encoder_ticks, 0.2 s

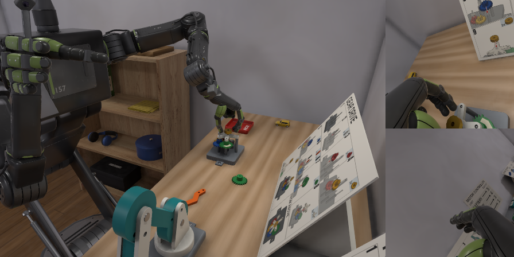R joints 40 10 -6 132 -17 -79 92, 538 -248 428, 95 32 -2, 32 -92 23, 96, tips 15 -12 123, 21 106 124, 4 106 125, -13 107 122, -28 104 102. L joints 110 44 -124 109 62 -81 117, 510 280 103, 0 1 -100, -67 -74 -1, 35, tips 15 -22 124, 24 -72 125, 7 -72 125, -10 -41 65, -21 -38 58. Torso joints 380. Base. Camera 878 -458 491, -52 74 -43, 82 57 -1
2508,2164,1981,3552,1857,1152,3093,96,15,-12,123,21,106,124,4,106,125,-13,107,122,-28,104,102,3303,2553,633,3285,2750,1121,3374,35,15,-22,124,24,-72,125,7,-72,125,-10,-41,65,-21,-38,58,380,0,0,2048

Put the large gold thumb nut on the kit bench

2505,2164,1981,3553,1856,1155,3094,96,15,-12,123,21,106,124,4,106,125,-13,107,122,-28,104,102,3302,2661,639,3339,2663,1280,3119,35,15,-22,125,24,-72,125,7,-73,125,-10,-41,65,-21,-39,59,382,0,0,2048
